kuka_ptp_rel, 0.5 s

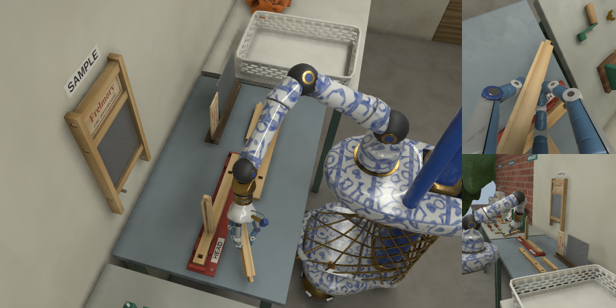R joints 1 60 60 94 -38 36 31, 444 426 92, -8 49 -87, 86 47 19, 18, tips 0 -33 151, 13 3 148, -1 5 145. Torso joints 574. Base. Camera 304 958 1291, 18 -57 -80, -96 -28 -1

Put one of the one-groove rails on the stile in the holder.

PTP_REL {A1 -12.66, A2 -7.56, A3 -4.48, A4 -6.32, A5 -8.88, A6 10.66, A7 1.76}
GRIP(3.9)
